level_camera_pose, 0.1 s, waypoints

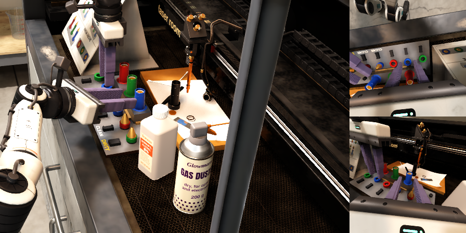R -66 649 999, 68 32 66, 70 1 -72, 41. L -121 674 1135, 0 100 0, -36 0 93, 40. Base. Camera 726, 5 57 82, 100 -8 0
R483662500568532566570501428041 L470668534500600500464500593040 B500500500

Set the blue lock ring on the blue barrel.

R483662500568533566570500428041 L470672534
